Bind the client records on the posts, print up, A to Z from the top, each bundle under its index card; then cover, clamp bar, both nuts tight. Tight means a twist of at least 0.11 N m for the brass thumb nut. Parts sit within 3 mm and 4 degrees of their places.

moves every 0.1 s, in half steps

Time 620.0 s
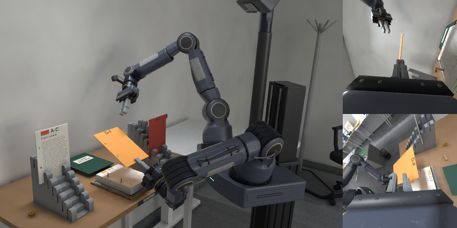C515 R450603616490566425427547551014e523523651 L468643582425457550465591524000e512614496

R523544489529496528500 L512542531478500469500
R523544489527498527500 L514544532479500468500
R524544490527498527500 L518550537479502468500
R524544490527498527500 L523560543478500469500
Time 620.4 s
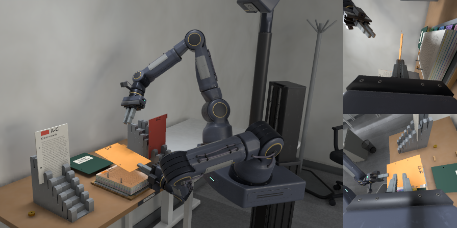C515 R455614614477577440419519556014e530520651 L471653589418485555488599508000e510611498

R520536492523498523500 L521558542481500474500
R513526495517498517500 L517544534488500479500
R508516496512500511500 L510528520492500487500
R505506496 L507512507
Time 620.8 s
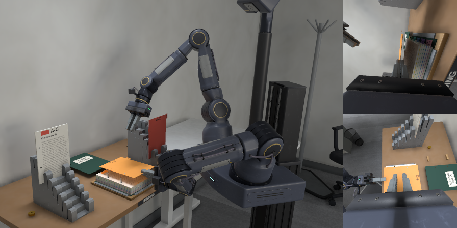C515 R458620613466580450417500556014e534519651 L474663597417504556503600498000e508613504

hold
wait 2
L503498500500500500500
R493494493499500502504 L498498496
R471486479 L494498488
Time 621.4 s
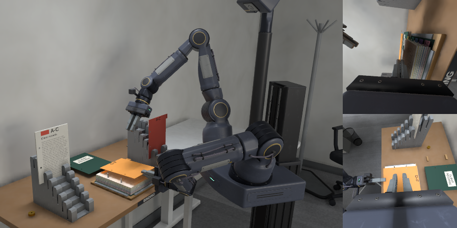C515 R457620612466580450417500556014e534519651 L474664597417505556504600497000e508612504

R447478467496500502500 L490500483
R429470454496500502500 L488500482
R420466448495500504500 L490500483
R416464445495500504500 L493500485
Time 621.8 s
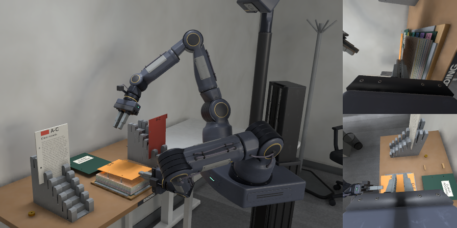C515 R442614603465578448417500556018e524521646 L471664593417505556504600497000e508611502

R417464448495500504500 L497500490
R418464449494500505500 L498500496
R417464448492500504500 L501504498
R417464448493500503500 L503508500
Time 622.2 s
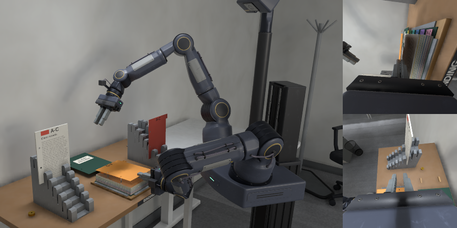C515 R424607592463575445417501556018e513525639 L471665592417505556504600497000e509610501

R418464449495500504500 L501508498
R420464448494500505500 L501508498
R428468453 L503508500
R447476467496502502500 L503506500
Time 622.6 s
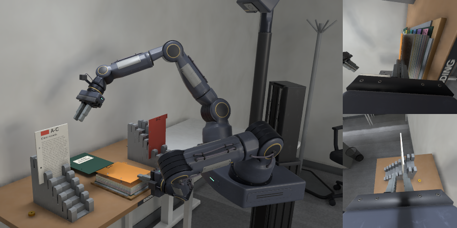C515 R406600581462572442417501556018e502533630 L471667592417505556504600497000e509612502

R470484481498502503500
R489492492 L503500500
hold
hold
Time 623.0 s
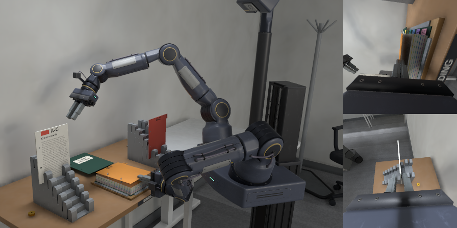C515 R402598578461571442417501556018e499535628 L471667592417505556504600497000e509612502

hold
R497508493 L502504501
R493518485 L502508501
R487528476
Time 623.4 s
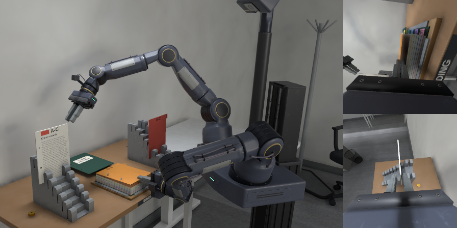C515 R401601576461571441417501556018e498536627 L471669592417505556504600497000e509613502

R487528474 L501500498
R490526476
R494516484499500502500
R499508492
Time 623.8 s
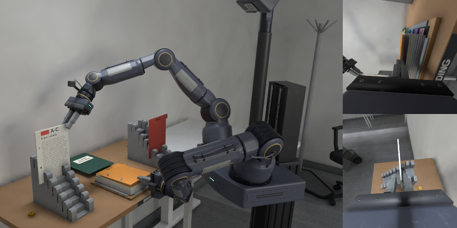C515 R398606572461571441417501556018e494540624 L471669592417505556504600497000e509613502

hold
hold
R503498500500500500482 L503498500500500500514
L503498500500500500507
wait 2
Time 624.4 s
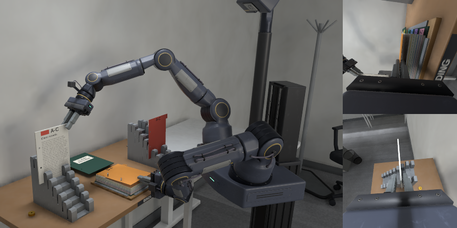C515 R398606572461571441417501556018e494540624 L471669592417505556504600497004e509613502

hold
hold
R503496500
R503482500 L511498498
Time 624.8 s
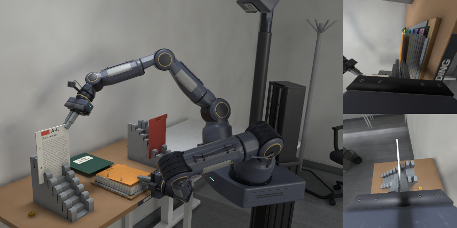C515 R398606572461571441417501556003e494540624 L471669592417505556504600497004e509613502

R505464503 L522498496
R519454521 L535496496
R533456543 L540492496502500504500
R548472566 L528478495510500514500
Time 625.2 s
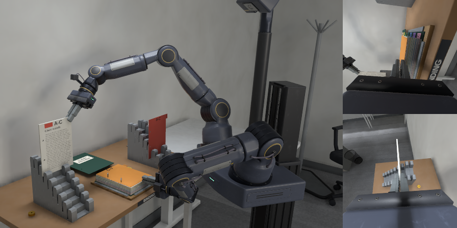C515 R401598576461571441417501556003e499535627 L477668591417504556503600498004e509615501

R558490581 L515462493515500523514
R561498587 L506454492519500528500
R561498583 L501454491519500528500
R564498585500498497500 L498454486521500530500
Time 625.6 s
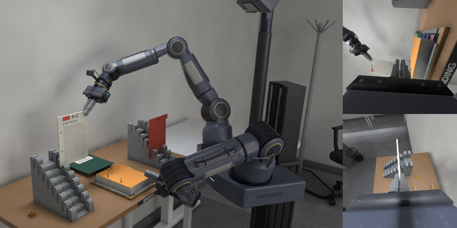C515 R412597592460571441417501556003e510528639 L479660590418484555487599509004e511619500

R566498579495498494500 L496454482521500530500
R564500555488500482500 L492456477519500528500
R557502533484500474500 L488454472519500528500
R550502513481500472500 L484454467519500528500
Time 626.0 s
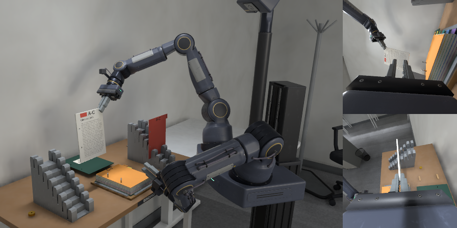C515 R427598607469570436418514556003e517525646 L476649585425457551464590524018e512621499

R544500504479500470500 L480454463519500528500
R541498497478500469500 L479456460519500528500
R541498497478500469500 L477458459519500528500
R538498498479500470500 L483466466517500522500
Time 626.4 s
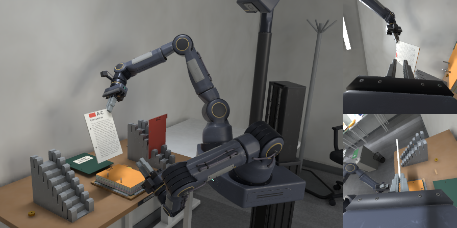C515 R434598608482565426424538552003e516526648 L472641578435438544448578535018e513621498

R538498498479498470500 L492476477511500515500
R540498499479500470500 L497486488
R539498501481500472500
R533498499485500477500 L503498500
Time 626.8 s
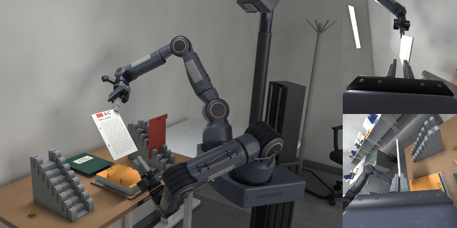C515 R443598608498555416436564543003e513528650 L470637573442429540442571540018e513621497

R522498496487500484500
R511498498
R506498499
hold
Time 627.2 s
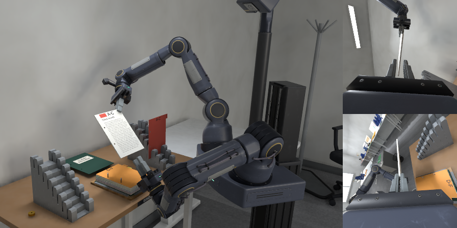C515 R446598608501550413441571540003e512529651 L470637574441429540442571540018e513621497

hold
L495490504
R503498500498500499500 L487482508
L481474513
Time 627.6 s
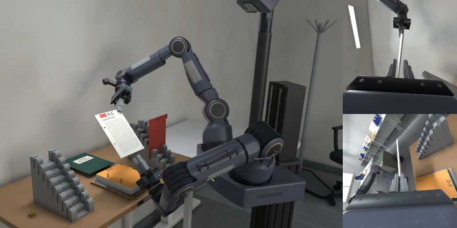C515 R446598608501550413441571540003e512529651 L469636574442429540442571540018e512620498

L478472517
L484474513500500503500
L490484507
L495490504
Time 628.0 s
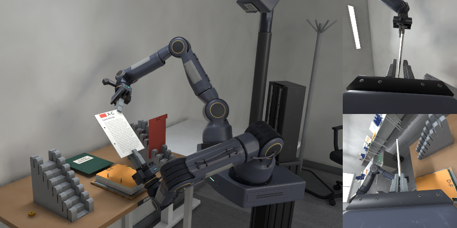C515 R446598608502550413442571540003e512529651 L464631577442429540441570540018e511618500

hold
hold
L502500497500500500482
hold
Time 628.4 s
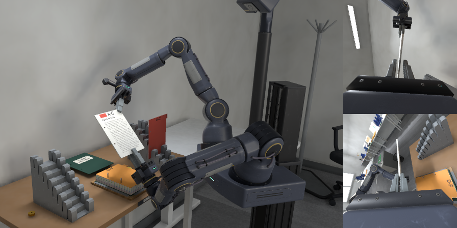C515 R446598608502550413442571540003e512529651 L464630578442429540441570540018e511617500

L503498500
hold
L503498500
hold
R502496497500500500515
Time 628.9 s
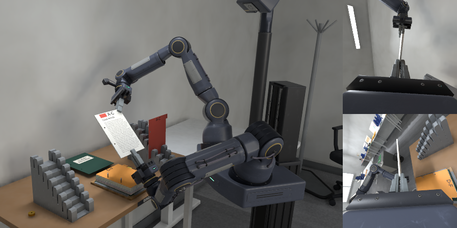C515 R446598608502550413442571540003e512529651 L464630578442429540441570540003e511617500

hold
R503498500
R503498500
L503498500500500500500
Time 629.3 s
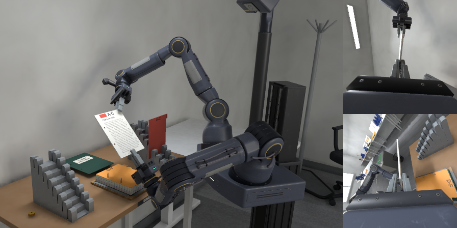C515 R446598608502550413442571540018e512529651 L464630578442429540441570540003e511617500

hold
R504496505 L504500498500500500500
R505478538500500503500 L513516495498500496500
R506466568504500505500 L523532495494500491500
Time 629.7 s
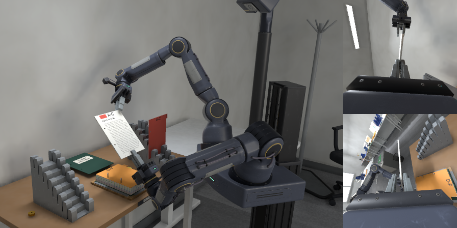C515 R446597609502550413442571540018e513528651 L464631578441430540442571539003e511618499

R513490551512498514500 L521536505487500481500
R520524514523496523500 L514536518481500474500
R524542490527496527500 L509534521479500470500e496476495
R524546487527498527500 L510534524479500468500
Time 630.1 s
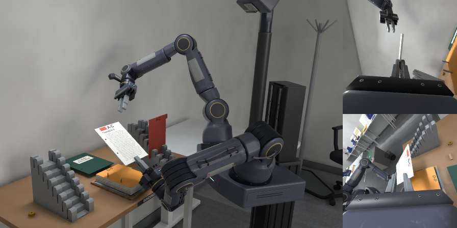C515 R449599617495561421431555547018e520525652 L468640580429448548457585529003e512616497

R523546489527498527500 L510534527479500470500
R523546489527498527500 L512538528479500470500
R524544487527498527500 L512540531479500468500
R524544487527498527500 L516546533479500468500
